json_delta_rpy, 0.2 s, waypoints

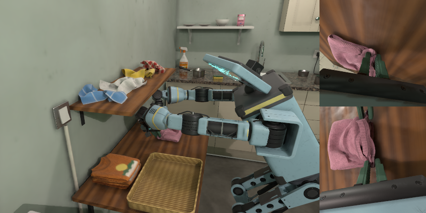R 651 -114 832, -28 48 -83, 96 14 -24, 14. L 641 18 829, -27 -47 -84, 96 -13 -23, 14. Base. Camera 321 1162 1491, 24 -90 -37, -97 -26 -1

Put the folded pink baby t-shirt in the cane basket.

{"right": {"position": {"x": 10.8, "y": -1.4, "z": 5.1}, "rotation": {"roll": 1.7, "pitch": -5.5, "yaw": -3.6}}, "left": {"position": {"x": 11.1, "y": 3.0, "z": 5.1}, "rotation": {"roll": -1.2, "pitch": -5.2, "yaw": 3.6}}}
